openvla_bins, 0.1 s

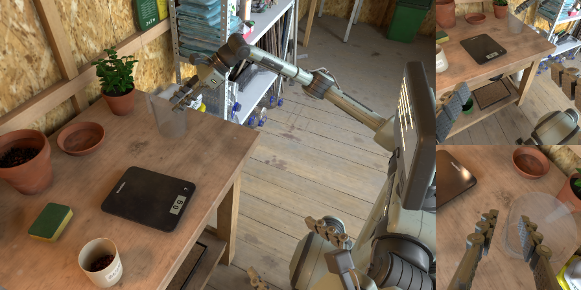R -121 -127 979, -73 59 35, -26 -71 65, 34. L 105 170 545, -43 -26 86, 78 -59 21, 116. Camera 749, 1 -71 -70

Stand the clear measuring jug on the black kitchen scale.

124 131 130 128 128 128 74 128 128 128 128 128 128 255
